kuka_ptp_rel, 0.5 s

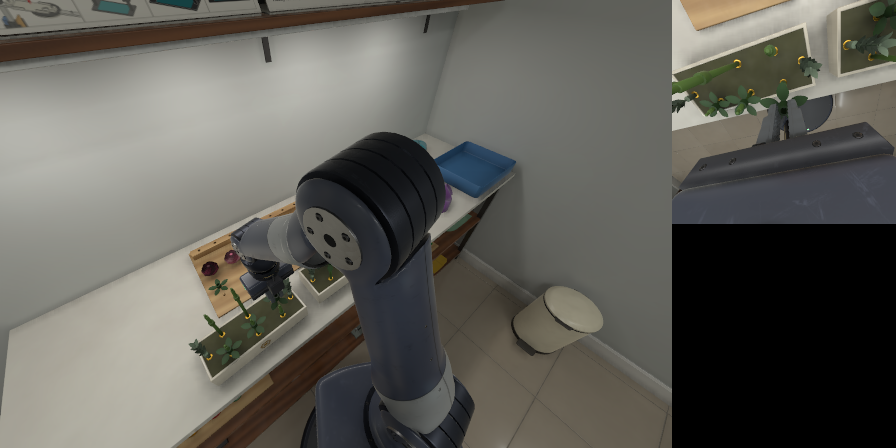R joints -43 28 100 0 52 8, 344 266 182, 0 -1 -100, 58 -82 1, 14. Torso joints 548. Base. Camera 20 145 774, 69 -8 -72, -11 -99 0

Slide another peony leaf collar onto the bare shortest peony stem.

PTP_REL {A1 0.11, A2 5.38, A3 1.47, A4 -0.03, A5 -6.86, A6 -0.06}
GRIP(0.0)
